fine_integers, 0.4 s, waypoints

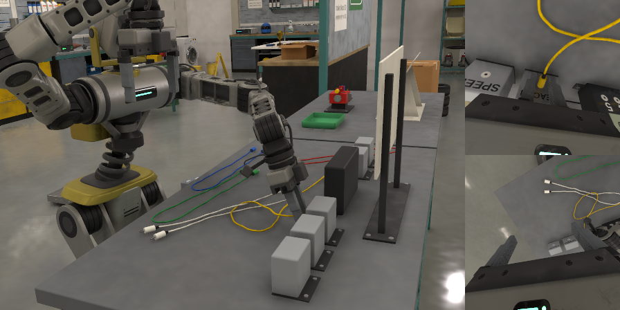R 397 -236 353, 0 0 -100, 0 100 0, 110. L 603 -9 48, 34 6 -94, -19 98 0, 24. Base. Camera 1070 -899 491, -57 77 -29, 81 58 -4
39676,-23585,35280,-12,-31415,-7,11000,60319,-884,4751,-2699,27761,445,2420,0,0,0

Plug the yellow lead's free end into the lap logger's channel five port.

39681,-23589,35278,-13,-31414,-8,11000,58895,-480,7580,-3048,27730,509,2420,24,-2,-1
